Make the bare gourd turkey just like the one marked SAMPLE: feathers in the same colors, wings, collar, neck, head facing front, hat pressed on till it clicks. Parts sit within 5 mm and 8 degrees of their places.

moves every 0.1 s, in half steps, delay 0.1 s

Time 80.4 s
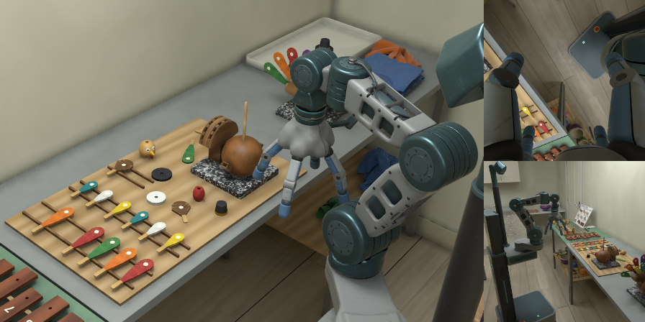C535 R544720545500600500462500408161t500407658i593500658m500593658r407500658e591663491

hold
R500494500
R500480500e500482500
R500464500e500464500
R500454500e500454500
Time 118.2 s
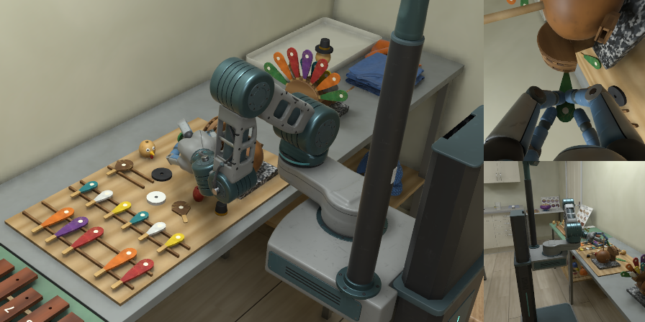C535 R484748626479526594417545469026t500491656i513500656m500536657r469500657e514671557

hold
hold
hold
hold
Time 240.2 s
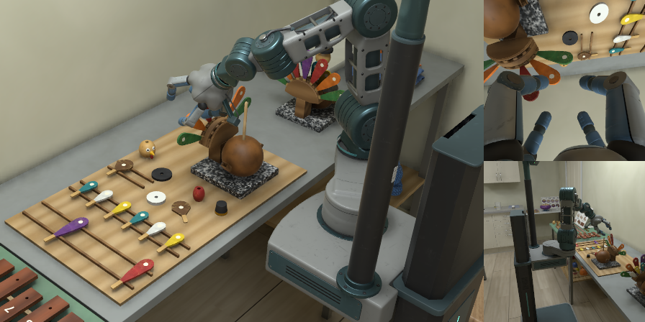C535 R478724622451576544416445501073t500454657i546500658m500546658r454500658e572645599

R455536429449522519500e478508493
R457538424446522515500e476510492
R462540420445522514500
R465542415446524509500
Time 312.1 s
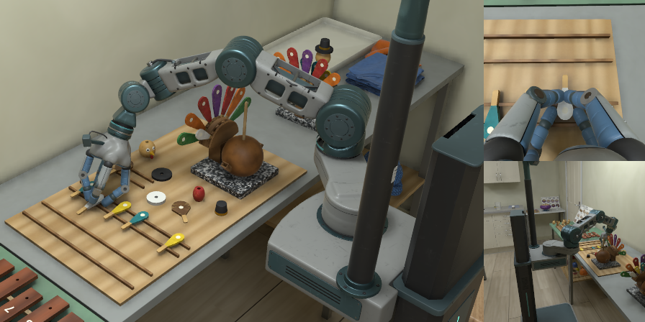C535 R426775599467585459483537591026t500489659i510500659m500533657r470500658e510689619

Rt500504497
Rt500505497i492500496r506500498
Rm500496499r504500499
Rt500504498r504500499
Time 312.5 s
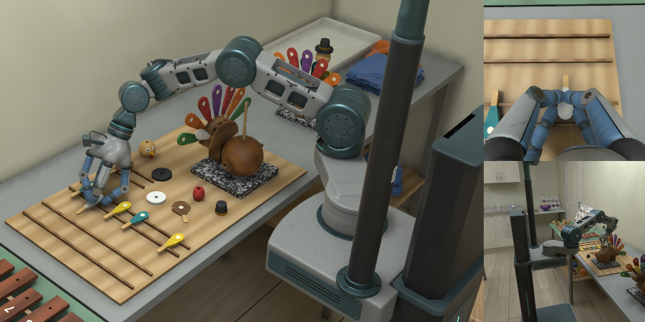C535 R426775599467585459483537591024t500489658i509500658m500532657r472500657e510689619

Ri493500497
Ri494500497
hold
Rt500503498
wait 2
Ri495500497
R500490500t500503498
R500466500
R504438501501498502500i495500497
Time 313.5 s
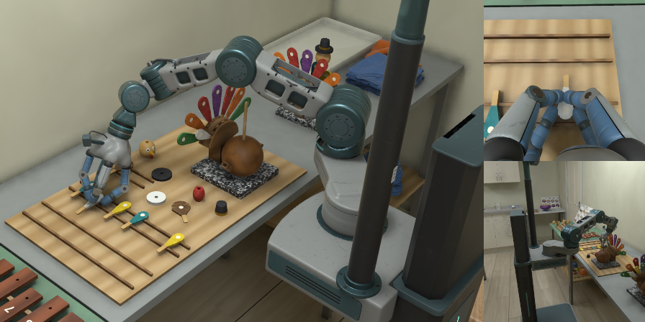C535 R426773599467585459483537591025t500488657i509500658m500532657r473500657e511687619

R510412503505496507500t500502499
R518398504506494511500
R530392506507492514500i496500497e560442495
R543396512510490516500e575450496
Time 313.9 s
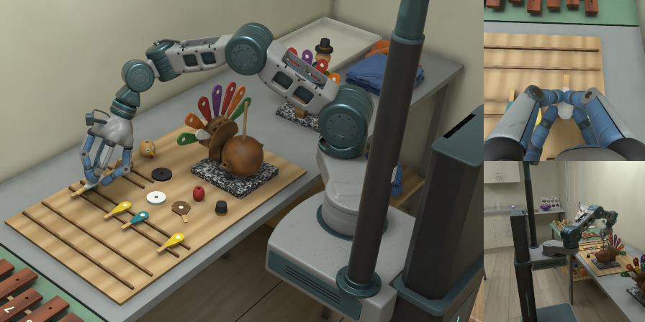C535 R429754599463584461478533592025t500488657i509500658m500532657r473500657e520675618

R555402516510490516500e582446496
R564410519511490517500e587442494
R572420523513490519500e598448490
R581428528513488519500
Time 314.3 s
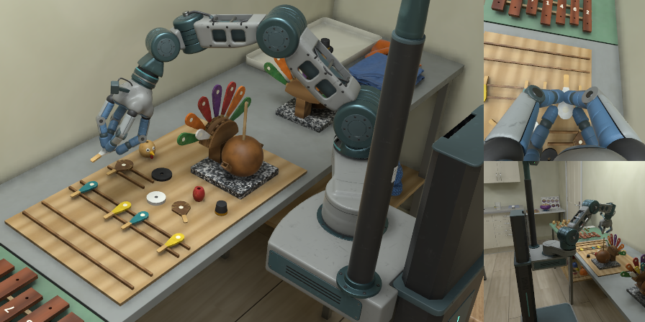C535 R441734603454582465468522592025t500488657i509500657m500532657r473500657e540664616

R587436534516488520500t500501499i496500498
R589448540516488520500
R594458542518488519500
R596464548518488519500
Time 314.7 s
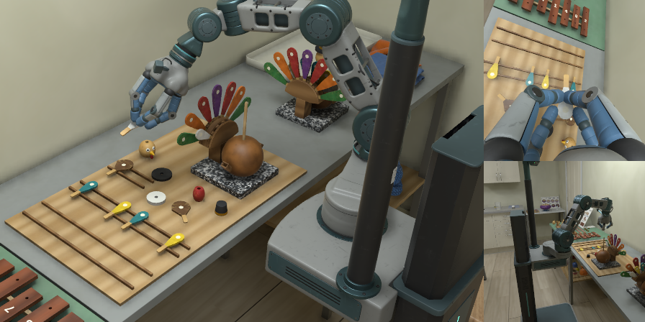C535 R459721611445578470459505591025t500488657i509500657m500532657r473500657e563655613

R596472552518490519500
R595480555520490518500t500501499
R595486557520488518500
R595492561522490520500
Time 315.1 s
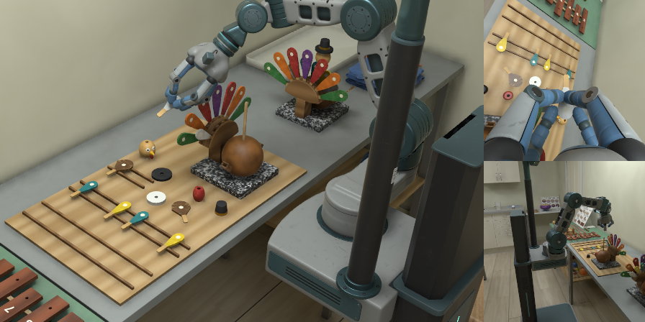C535 R479715622435572477452485587026t500487657i509500657m500532657r473500657e583651608

R592498566522490520500
R590504567522490520500
R587512570524490519500i497500498
R586518571526492518500
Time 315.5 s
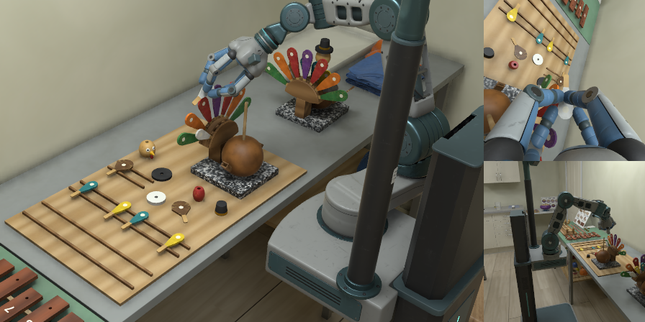C535 R498715637426565483450464579026t500487657i509500657m500532657r473500657e595650607

R581522575526492518500e540526517
R577530576528492518500e536536529
R573538578530492519500e535536536
R567546578531494521500e534538545
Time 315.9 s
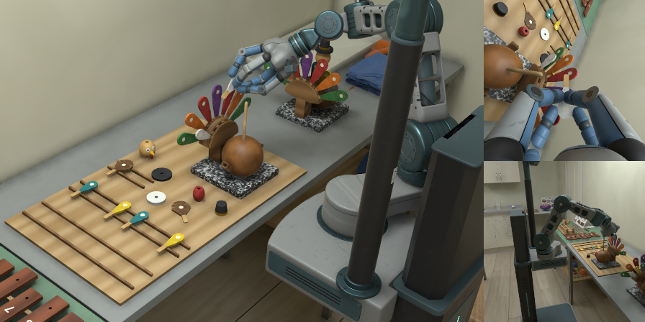C535 R515720653418557491452442566026t500487657i509500657m500532657r473500657e603656612

R558558577534494522500e533554550
R544568567540494522500
R518584543544496522500
R493586515539498520500
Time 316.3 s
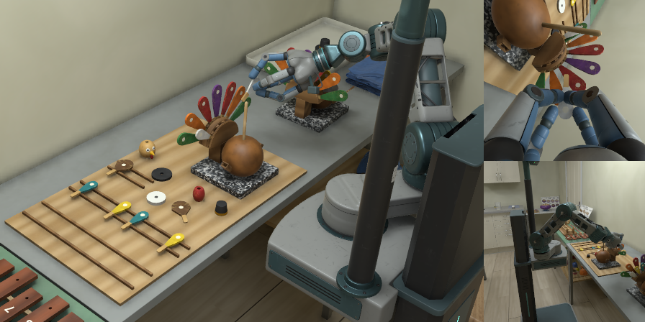C535 R525733668410544500461420546026t500487657i509500657m500532657r473500657e609669623

R479566489526500512500t500501499
R479536478512500504500
R487514481
hold
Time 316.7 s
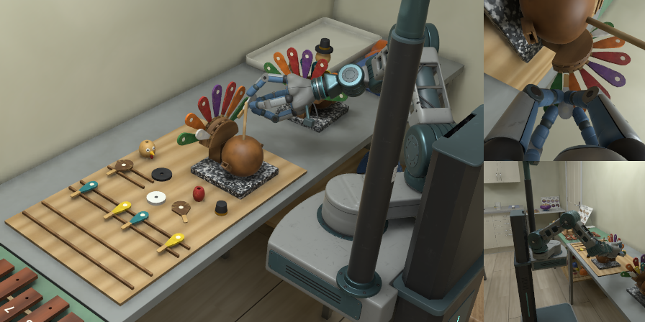C535 R522744667407536506467411531026t500487656i509500657m500532657r473500657e607675625

hold
hold
hold
hold
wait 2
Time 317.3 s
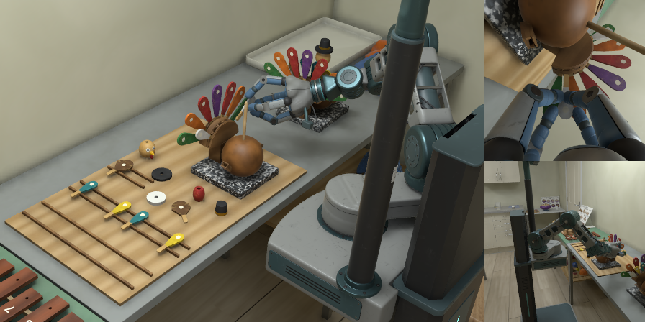C535 R522744666407537506467411532026t500487656i509500657m500532657r473500657e607675625

hold
R497500499
R495502498504500499500
R493502494506498498500
R495502493
R495504493502500499500
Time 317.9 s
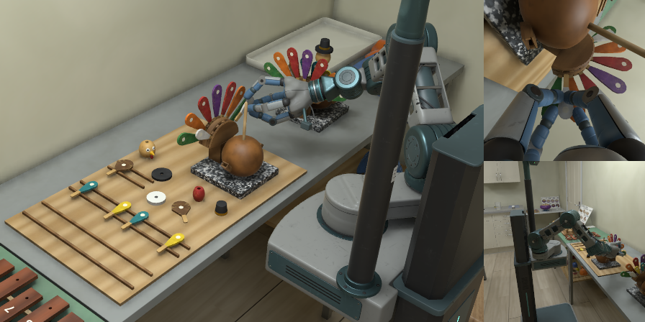C535 R521745665407537506466411529026t500487656i509500657m500532657r473500657e606674624

R496506495
R496504495
R496506495
R493506494
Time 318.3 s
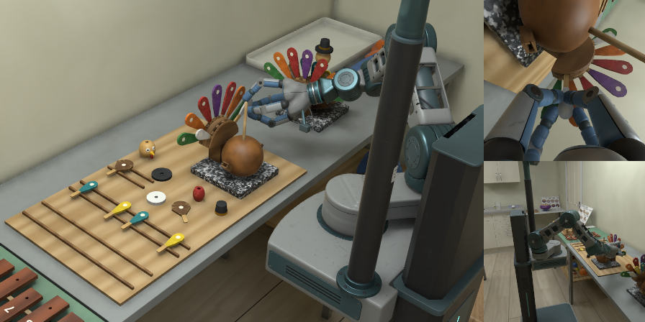C535 R520746664407537507466411529026t500487656i509500657m500532657r473500657e605674624

R493506494
R495504493
R495506493
R495506493
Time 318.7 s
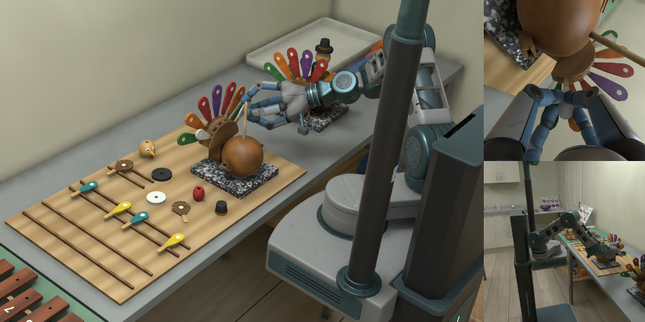C535 R519747663407537507466411529026t500487656i509500657m500532657r473500657e604675624

R493506494
R493504494
R495504493
R495504493
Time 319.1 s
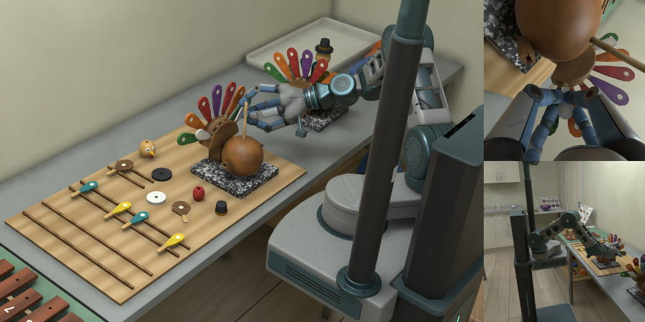C535 R518748662408537507466411529026t500487656i509500657m500532657r473500657e603675624

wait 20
Rt500501500
hold
hold
Rt500501499
hold
Rt500497500i501500499r503500499
Rt500487501i514500501m500499499r499500499
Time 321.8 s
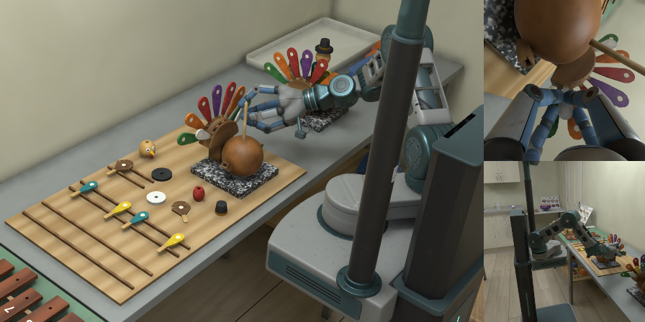C535 R518748661407537507466411529027t500486656i510500657m500532657r473500657e603675624

R500502500497500499500t500477501i526500501m500501500r495500500
Rt500478501i526500501m500502500r494500500
R501498504500500500500t500486500r494500500
R505492509t500496500i508500500r497500501
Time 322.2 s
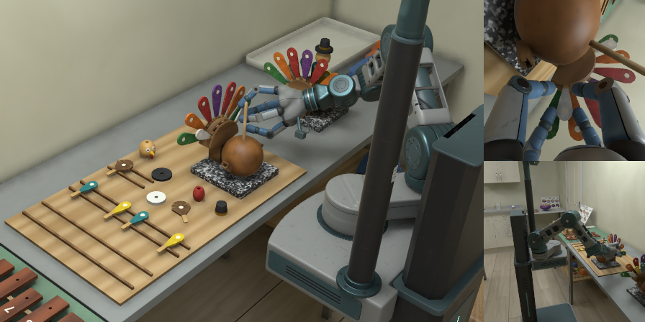C535 R518749661408538506466411530051t500463657i534500658m500533657r467500657e603675624

R512484517502500499500i502500500
R523474528t500502500i499500500
R529452538493502492500e519476489
R529428545483508483500
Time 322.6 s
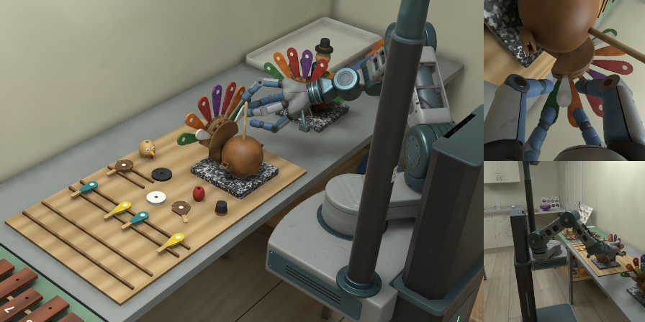C535 R522743667409540506464412531051t500464657i536500658m500534657r465500658e606672623

R510410528476512475500t500501500i499500500
R484404502469516469500t500501500
R457410475469520467500i499500500
R439420454471520468500
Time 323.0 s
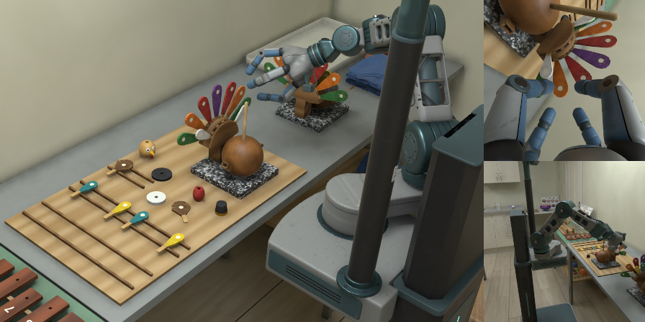C535 R520724668420559506452429552050t500465657i535500658m500534657r466500658e604657613

R428436443474520469500t500501500i499500500
R424448438476520470500
R420458433480520473500e460486472
R419466430482520475500
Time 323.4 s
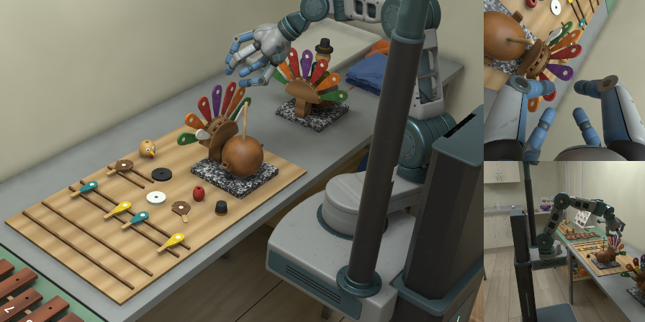C535 R505713656435576504448451570049t500466657i534500658m500534657r466500658e596650605

R420476427484520474500
R418484428484520474500
R418494426485520476500
R418500426487520477500
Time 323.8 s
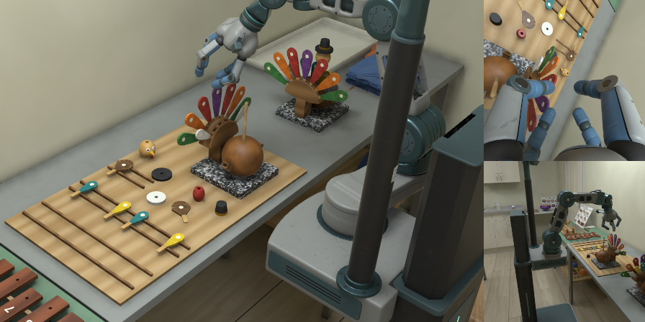C535 R489710640451587503452470582049t500466657i534500658m500534657r466500658e584649605

R419508425489520476500
R420516427490520478500
R422524426490520478500
R423532428492520477500e397530497
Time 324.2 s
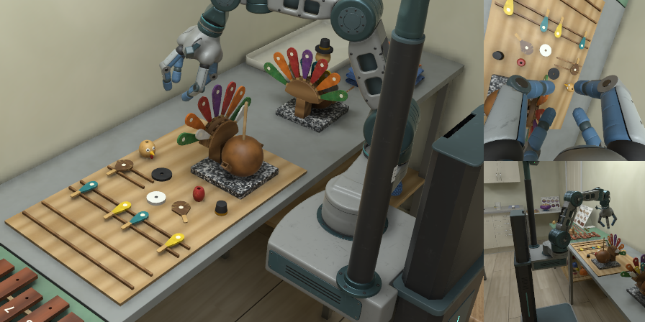C535 R472713624467594502461485591049t500466657i534500658m500534657r466500658e564651606

R426540431494520479500
R430550432495520481500
R434558437495518481500
R438568442496518482500
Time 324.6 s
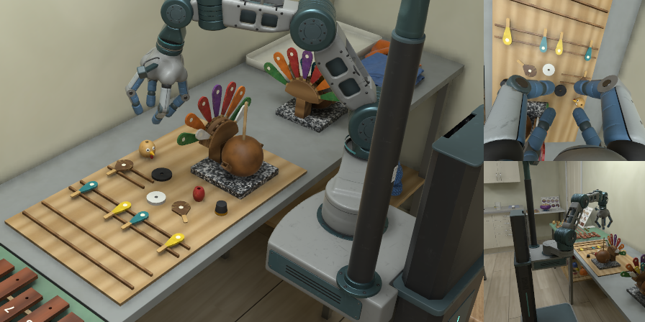C535 R458723610482598501473494596049t500466657i534500658m500534657r466500658e542659604

R443576448496518484500
R451582454498516484500
R460590461499514485500e424552485
R467598467498512488500e438554488
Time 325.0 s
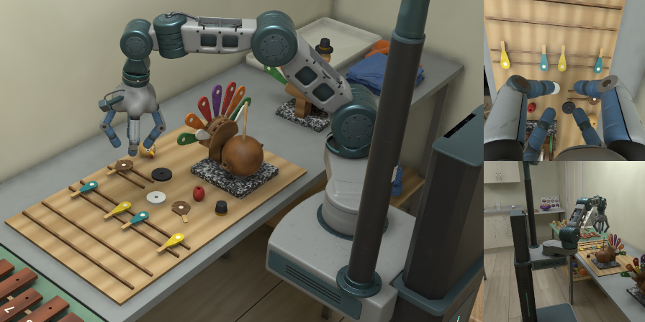C535 R448741599495600501485499599049t500466657i534500658m500534657r466500658e523668601

R477602477499510492500e450552491
R484604485499506496500
R491590493499502498500
R497566497
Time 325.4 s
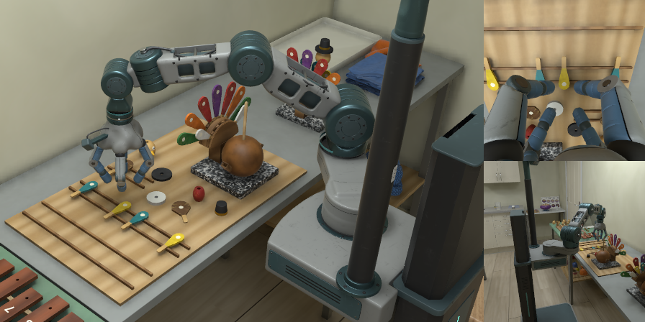C535 R444762596501600500490500599049t500466657i534500658m500534657r466500658e514678599

R499538498
R502516499
R501502502
hold
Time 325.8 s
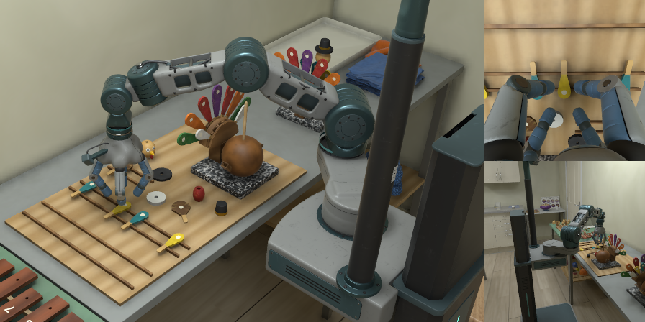C535 R444767595500600500489500599049t500466657i534500658m500534657r466500658e513680599

hold
R500514500t500504500i495500500m500496500r506500499
R503532501
R503536501t500505500i495500500m500496500r506500500
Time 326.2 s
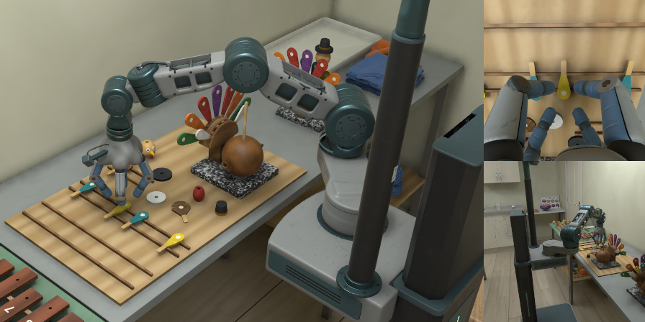C535 R444769595500600500489500599046t500468657i532500658m500533657r468500658e513681599

R503530501501500502500t500505500i495500500m500496500r505500500
R500522500t500504500i495500500m500496500r505500500
R500516500t500505500i495500500m500496500r505500500
R500508500t500505500i495500500m500496500r505500500
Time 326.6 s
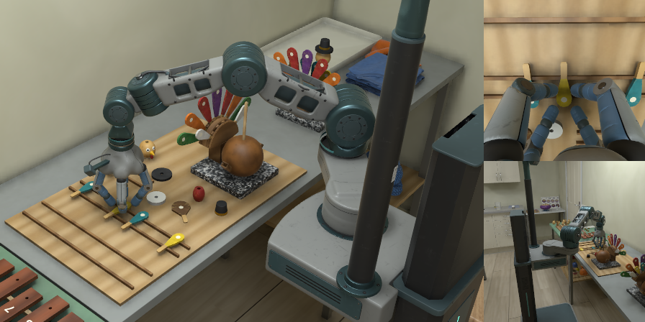C535 R444775596499600500489500599035t500474657i526500658m500527657r475500657e512683599

Ri495500500m500496500r505500500
R500500500t500505500i495500500m500496500r505500500
Rt500505500i495500500m500496500r505500500
Rt500505500i495500500m500496500r501500500
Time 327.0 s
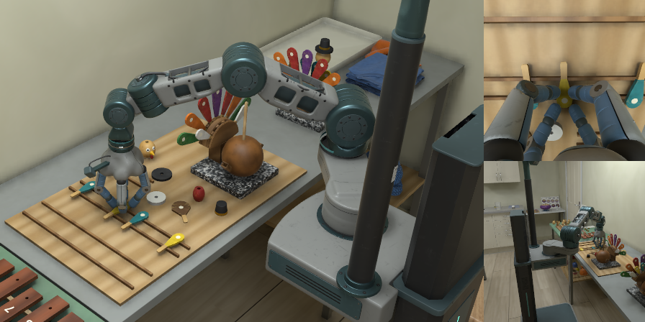C535 R444775596499600500489500599025t500480657i521500658m500523657r479500658e512684599

Rt500505500i494500500m500496500
Rt500505500i494500499m500496500
Rt500500499i496500499m500496500
Rt500500499i498500499m500496500r499500500
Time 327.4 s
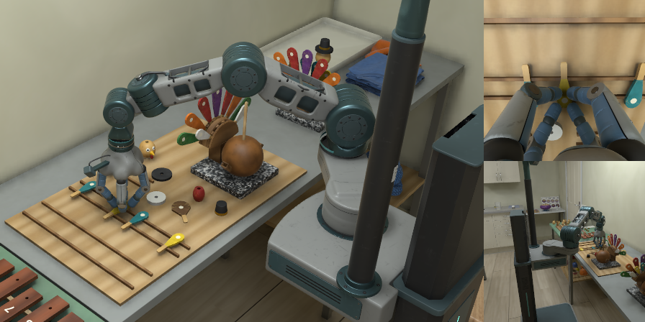C535 R444775595499600500489500599018t500481658i518500659m500518657r480500658e512683599

Rt500503499i496500499m500499500r501500500
Rt500508497i490500495m500494496r508500496
Rt500513495i483500492m500488493r515500493
Rt500516492i479500488m500483490r518500490
Rm500483491r516500492
hold
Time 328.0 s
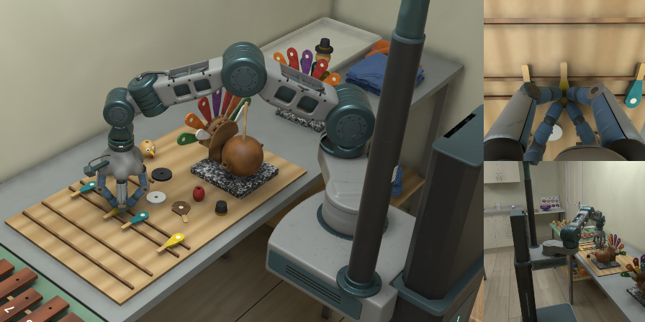C535 R444775596499600500489500599017t500481658i518500658m500517657r483500656e512683599

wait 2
R499498498501500497500
R498492494503500497500
R491488486508502493500t500514493i482500490m500486492r514500493
R484488480514502491500t500512495i484500492m500488494r511500495
